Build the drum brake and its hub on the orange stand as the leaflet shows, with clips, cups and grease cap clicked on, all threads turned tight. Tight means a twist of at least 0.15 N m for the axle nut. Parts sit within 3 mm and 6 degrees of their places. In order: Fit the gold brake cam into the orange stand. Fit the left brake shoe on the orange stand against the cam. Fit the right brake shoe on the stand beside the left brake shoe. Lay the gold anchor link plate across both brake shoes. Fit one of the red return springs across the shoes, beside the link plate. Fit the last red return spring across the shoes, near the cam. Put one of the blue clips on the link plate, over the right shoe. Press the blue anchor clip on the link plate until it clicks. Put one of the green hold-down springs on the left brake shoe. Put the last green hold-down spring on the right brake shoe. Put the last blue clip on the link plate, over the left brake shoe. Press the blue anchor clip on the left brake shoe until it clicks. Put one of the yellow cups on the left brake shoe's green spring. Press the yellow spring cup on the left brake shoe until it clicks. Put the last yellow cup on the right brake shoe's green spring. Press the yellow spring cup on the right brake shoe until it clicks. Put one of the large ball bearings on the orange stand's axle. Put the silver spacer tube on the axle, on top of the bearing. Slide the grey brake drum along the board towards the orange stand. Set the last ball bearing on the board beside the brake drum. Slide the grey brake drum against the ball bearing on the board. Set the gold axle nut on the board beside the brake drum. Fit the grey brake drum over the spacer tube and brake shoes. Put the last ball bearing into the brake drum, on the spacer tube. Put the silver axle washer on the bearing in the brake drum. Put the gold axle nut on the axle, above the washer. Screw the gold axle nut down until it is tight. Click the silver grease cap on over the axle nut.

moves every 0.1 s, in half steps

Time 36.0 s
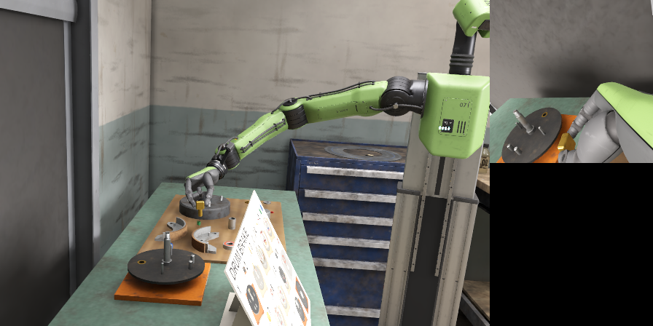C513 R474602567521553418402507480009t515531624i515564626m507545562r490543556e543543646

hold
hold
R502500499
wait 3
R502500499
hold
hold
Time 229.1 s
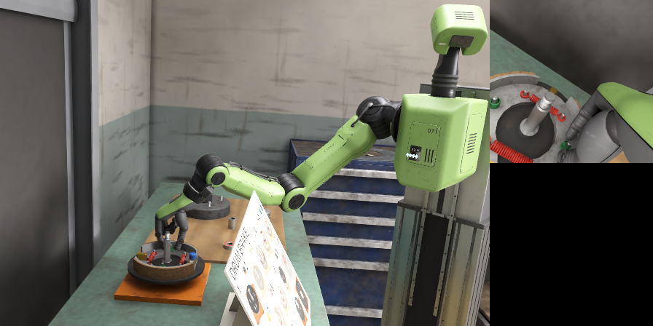C513 R459619527505600496400505504008t516531625i516562626m506544566r490542559e537593573

R500496500m500501504r500499505
R502476499m500500502r500499505
R500456506501502502500t500497500i500503500m500500502
R492458535504508500500t500495500i500504500m500500502r500500502
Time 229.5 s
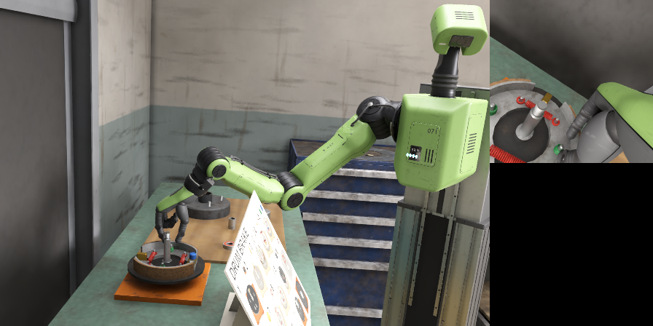C513 R459613528504600497400504505010t515529625i515565626m506545570r490540565e536592573

R485472566511512500500m500500502
R482490591513516501500m500500502
R481508604516518502500
R482524606518516502500m500499501
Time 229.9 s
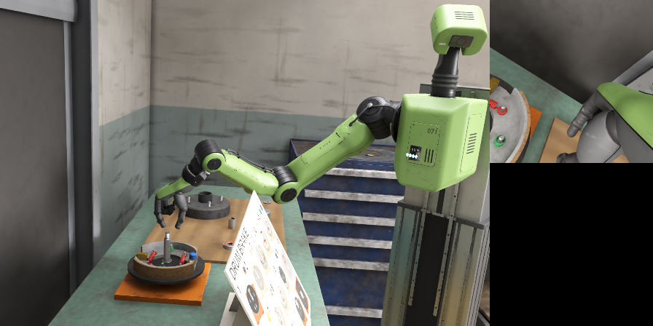C513 R455612549503600507402502518015t515526624i515567626m506545573r490540566e533590583

R486536596516512502500m500499501
R493546565512506502500
R498548533m500499501
R499530513
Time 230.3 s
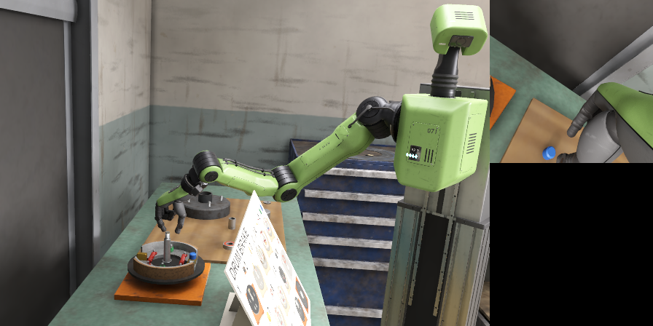C513 R454621561503599513402500522014t515526624i515567626m506544574r490540566e534592592

hold
R500500500500500500500
hold
R502504499
R502526499500496500500
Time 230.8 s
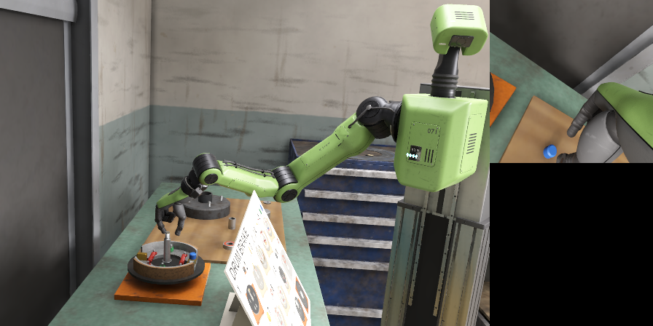C513 R454623561503599514402500521014t515526624i515567626m506543574r490540566e535592592

R500548500500494500500
R500548500500494500500
R500534500500496500500
R499518498
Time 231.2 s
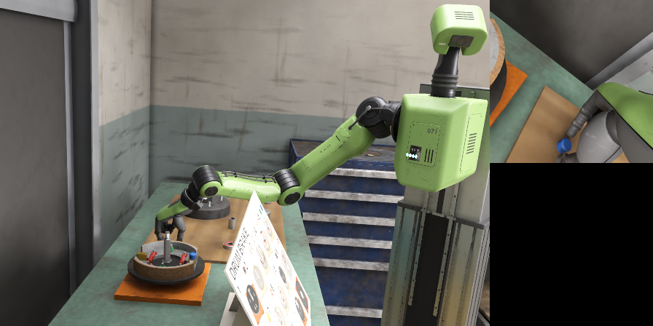C513 R454632561503599514402500518014t515526624i515567626m506543574r490540566e537595593

R502506499500498500500
hold
Rt500505500i500495500
Ri500494500
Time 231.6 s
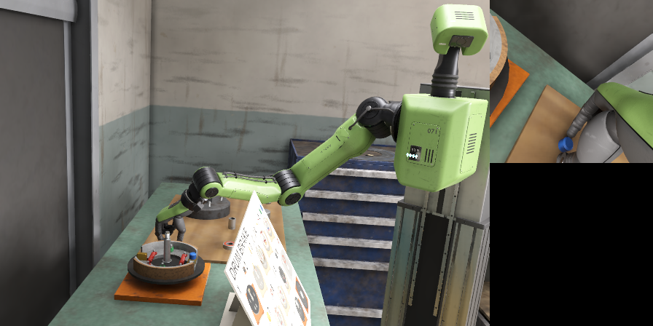C513 R454632561503599514401500517011t515529625i515565626m506543574r490540566e537595593

Rt499505500i500493500
Rt500505500i501493500
Rt500505500
Rt501502499i501495498
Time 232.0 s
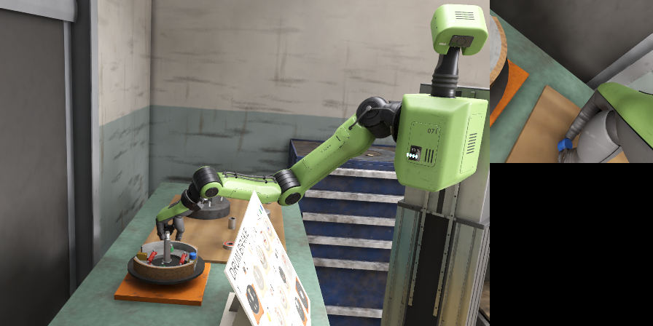C513 R454632561502599514401500517005t515532625i516560627m506543574r490540566e537595593

Rt501506498i501491497m500500498r500500498
Rt501509497i501490496m500500497r500500497
Rm500500497r500500497
Rt501510497m500500497r500500497
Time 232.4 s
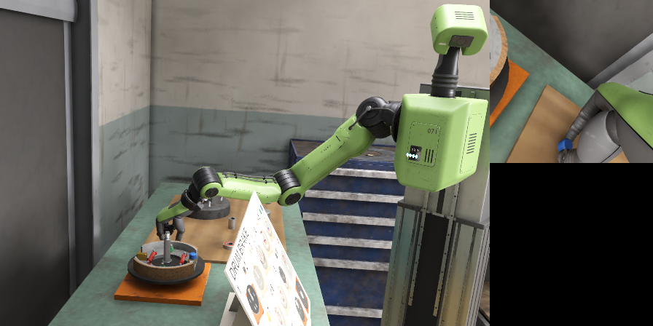C513 R454632561503599514401500517004t515532624i516559625m506543571r490541563e537595593

Rm500500497r500500497
Rm500500497r500500497
hold
R499496498t500509498m500500497r500501497
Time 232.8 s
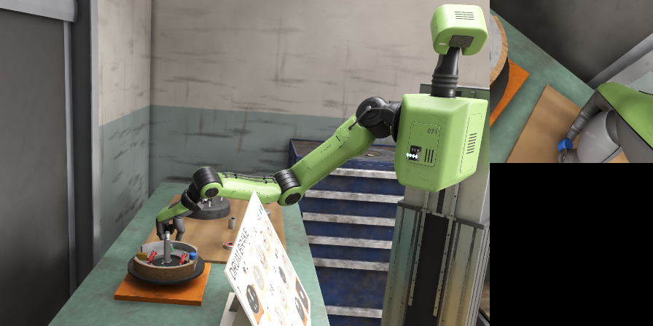C513 R454632561503599514401500517004t515532624i516559625m507544568r490541559e537595593

R499480498500502500500
R499458496m500500497r500501498
R494428490
R493402477501498497500m500500497r500501499
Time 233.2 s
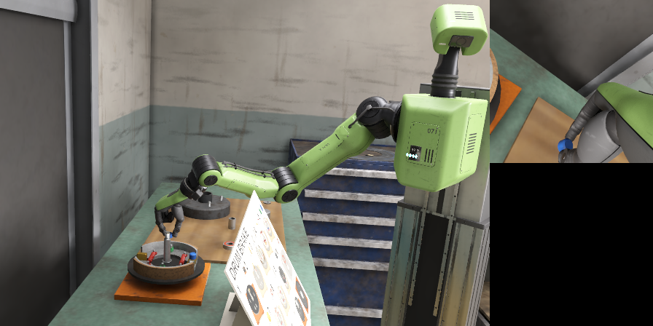C513 R453621559503599514402500518005t515532625i516559625m507544565r490542557e535592592

R501396459500492496500
R512402437499484492500
R521422417498474490500t501510497m500501499r500501499
R529442398497466488500
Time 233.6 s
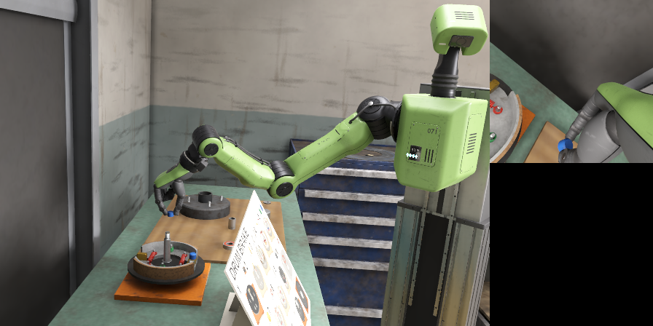C513 R456602544507599514400506502005t515532624i516559625m507544563r490543556e529585580

R534462390497462488500
R536476385496460491500
R540486383497458493500
R544492384498458494500
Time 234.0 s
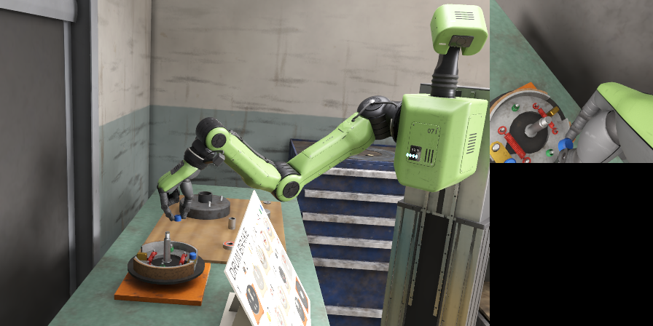C513 R464597520509599515405513472005t515532624i516559625m507545562r490543555e531582563

R547494385496458495500
R549496390497460497500
R543498408497468499500
R533498431497476499500
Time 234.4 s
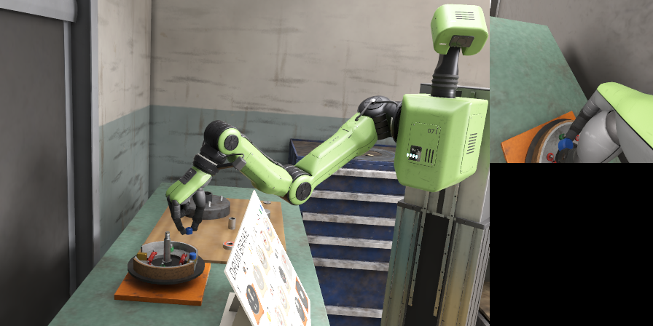C513 R474596498507599515416514447005t515532624i516559625m507545562r490543555e536580549

R519498462
R507498486498496501500
hold
hold
hold
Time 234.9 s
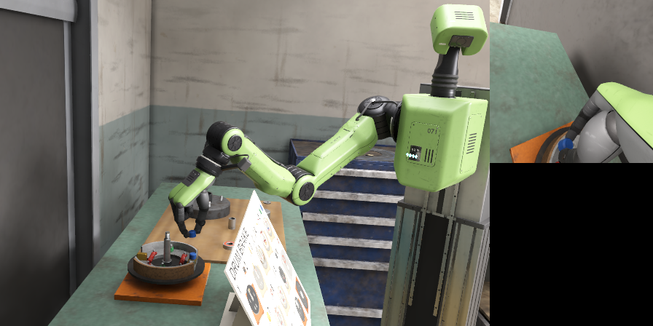C513 R475596495506599515418514444005t515532624i516559625m507545562r490543555e538580547

hold
hold
R499500498
hold
R500500500
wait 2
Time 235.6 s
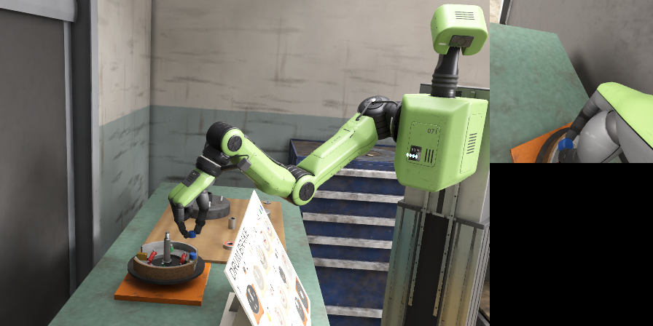C513 R475596495507599515418514444005t515532624i516559625m507545562r490543555e538580546

B500500497
B500500487
B500500471
R499500503 B501500457
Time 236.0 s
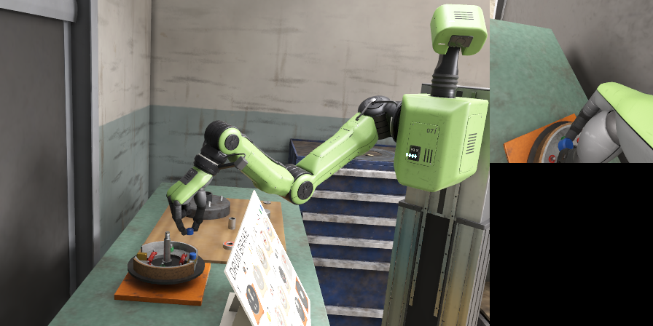C513 R474596499507599515417514446005t515532624i516559625m507545562r490543555e537580551

B500500445
R499500503 B500500437
B500500430
B499500428
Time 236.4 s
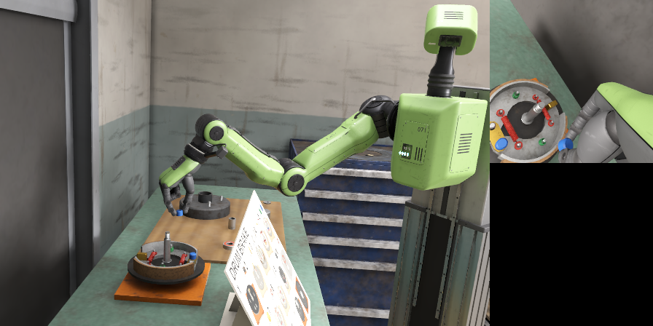C513 R462596535510599513408514464005t515532624i516559625m507545562r490543555e535580570

B499500429
B499500432
B499500439
B499500449
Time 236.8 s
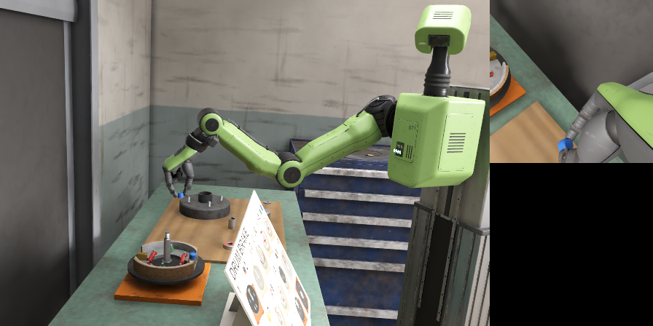C513 R459596572512599511402514483005t515532624i516559625m507545562r490543555e537580592

B499500461
R499500498 B499500476
hold
R500500496t502510498i501491498
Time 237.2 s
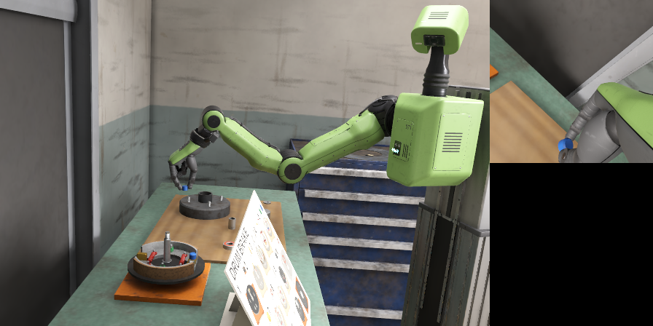C513 R459596587513599509401514491005t515532624i516559625m507545562r490543555e539580600

hold
hold
hold
hold
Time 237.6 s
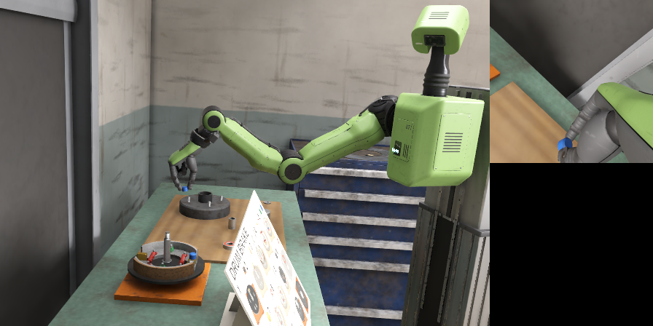C513 R460596586513599509401514491004t516533625i515560626m507545562r490543555e539580600

hold
R501504459500486500500
R501510416498472501500
R503512389499464503500
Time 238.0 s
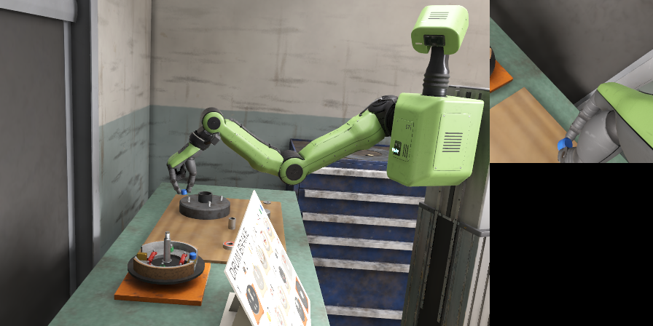C513 R460597577512599510403513481004t516533625i515560626m507545562r490543555e539579595

R507512377499460503500
R513512375499458503500
R517510375500458504500
R523510373498460507500
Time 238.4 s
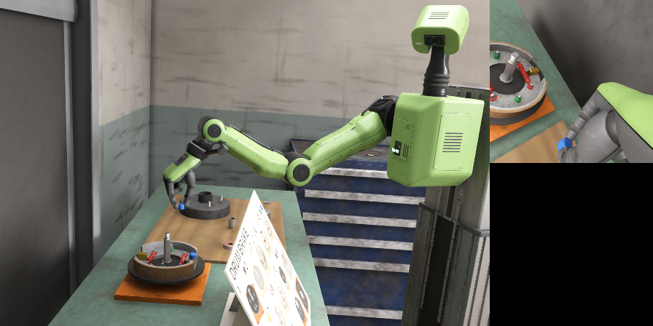C513 R461599554507599513411512456004t516533625i515560626m507545562r490543555e542577581

R527510373498460507500
R533512375498460507500
R537516380497462510500t500509497
R541530385497464510500
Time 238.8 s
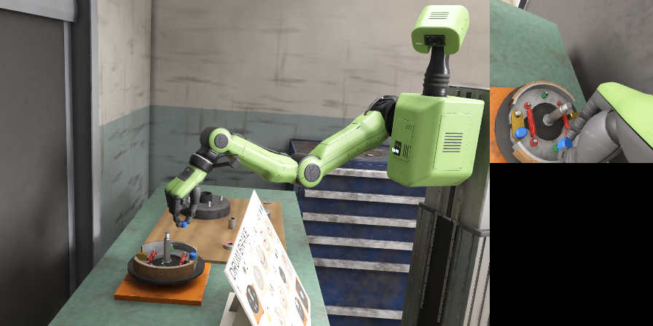C513 R468602524496599512431506428004t516533625i515560626m507545562r490543555e546574568

R541542396497468510500
R530552430498478507500
R517556467499490503500
R507538491
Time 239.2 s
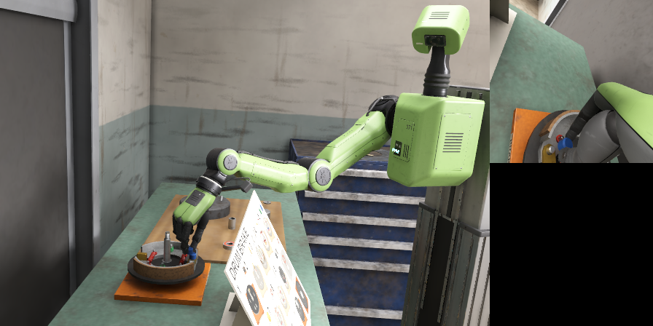C513 R473612509490599511443503418004t515533624i515560626m507545562r490543555e551576561

hold
hold
hold
hold
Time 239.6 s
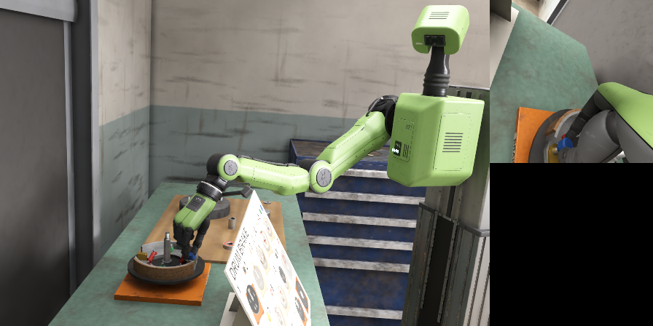C513 R474615508490599510444503417004t515533624i515560626m507545562r490543555e552576561

hold
R501500502
hold
R501500502
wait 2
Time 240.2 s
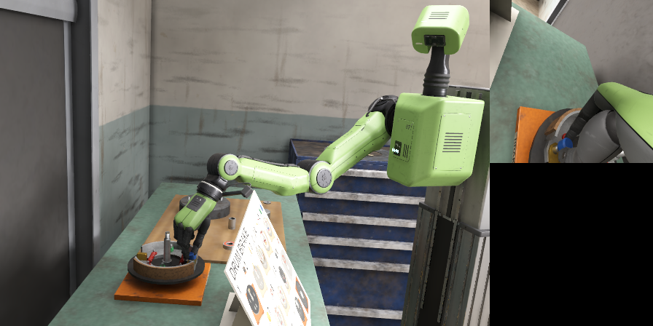C513 R474615508490599510444503417004t515533624i515560626m507545562r490543555e552577561

R501502502495502504500
R501504502493506505500
R503510501494504502500
R500514500
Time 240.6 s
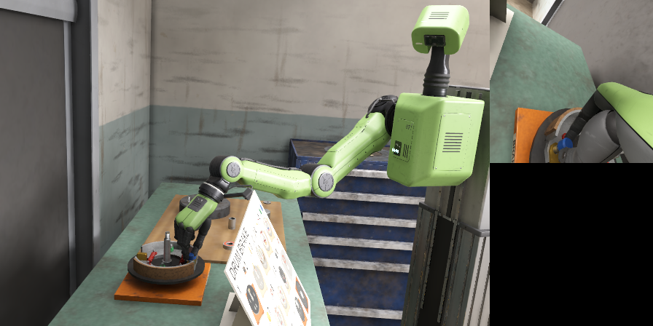C513 R474615508488599507442499419004t515533624i515560626m507545562r490543555e554580562

R500516500t500508497i502489496
R500512500
R500508500
hold
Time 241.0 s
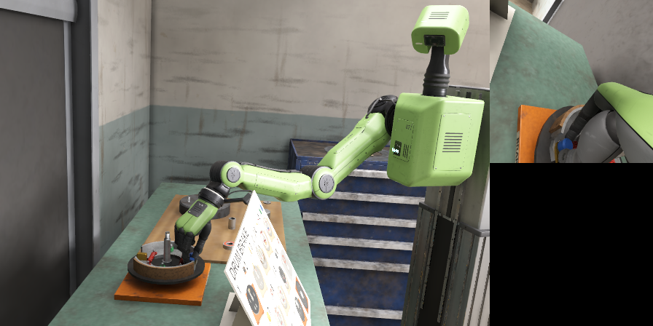C513 R474618508488599507441498419005t515532624i516559626m507545562r490543555e554581562

hold
Rt500507498i501493498
Rt500502500i500498500
Rt500499500i500501500
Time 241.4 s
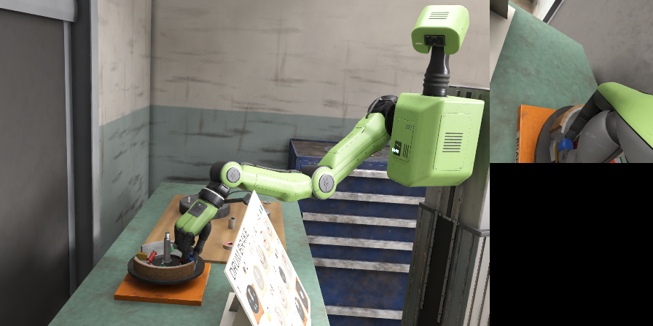C513 R474619508488599507441498419006t515531624i516559626m507545562r490543555e554581562

Rt500498500i500502500
Rt500497500i500503500
Ri500502500
Rt500499500i499503500m500500502r500499502
Rt500501500m500499505r500498506
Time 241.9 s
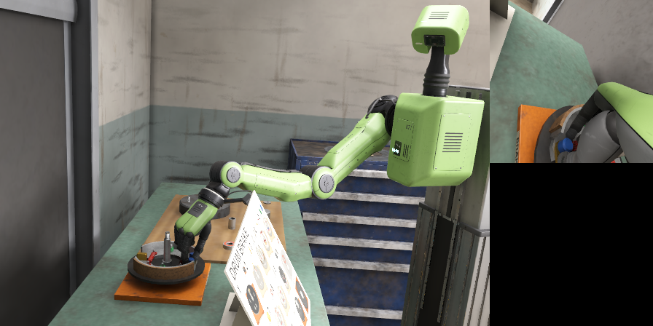C513 R474619508488599507441498419010t515528624i516563626m507545563r490543556e554581562

R500498500m500499508r500497506
R500492500m499500505r500498506
R500486500t500504500i500496499m499500507r500499505
R502484499t501504499i501494498m500500504
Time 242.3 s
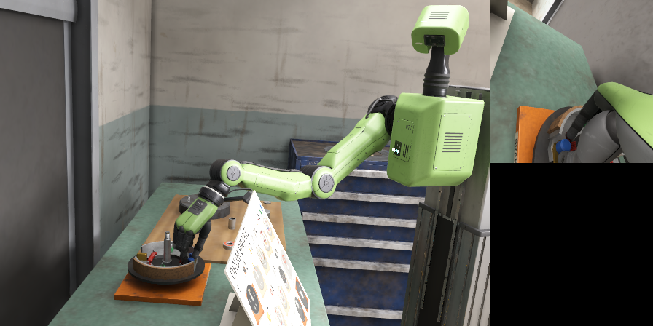C513 R474617508488599507442498419009t515530624i515564626m506544571r490540564e554581562

R504484500t500502500i500497500m500500504r500500502
Rt501503499i501496499m500500501
Rt501507498i501492498m500500497r500501498
R500500500t500501500i500499500m499500500r500500501
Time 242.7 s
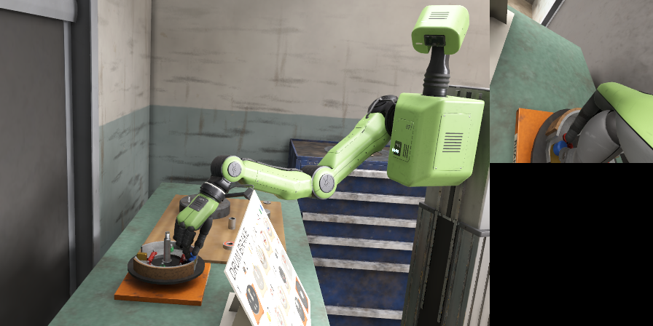C513 R475615509488599506442498419000t516535623i516557624m506543573r490540565e554581562

Rt500502500i500498500m500500499r500500499
Rt499500502i500500502m500500502r500500501
hold
Rt499503501i500497501r500500501
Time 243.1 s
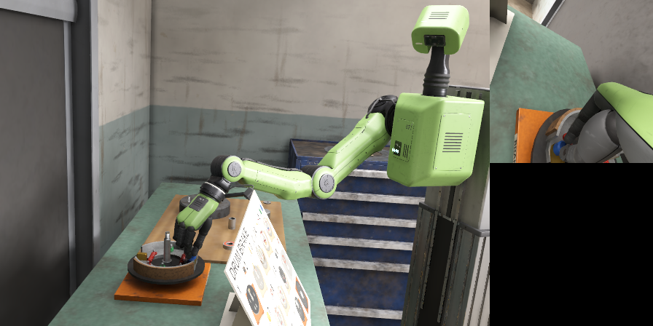C513 R475615509488599507442498419000t515536625i516556626m506543574r490540566e554581562

Rt500505500i501495500
Rt500506500
R500504500t501505498i501493498
R500514500t501510496i501489496m500500497r500500498
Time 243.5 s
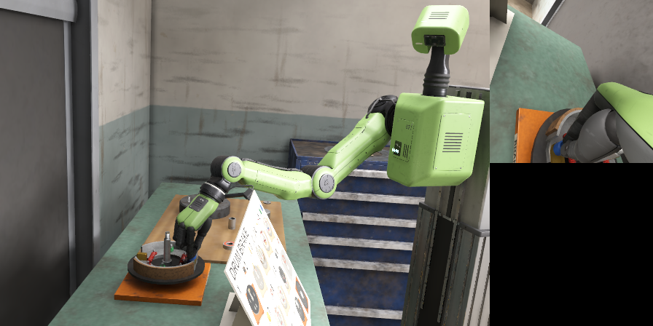C513 R474616508488599507442498419000t515541624i517552626m506543574r490540566e554581562

R500522500t501505498i501494498r500500497
R500528500t501507498i502492497m500500497r500500497
R501534502t501508498i501492497m500500497r500500497
Rr500501498
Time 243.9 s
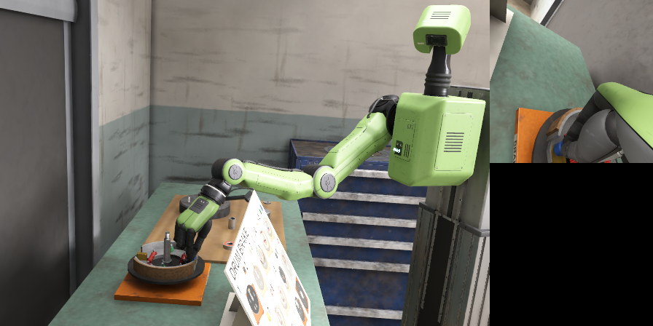C513 R474616508486599506442497419000t514540624i517551625m506544570r490540562e554581562

Rm500500498r500501498
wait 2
R501518502
R501504502
R499488503
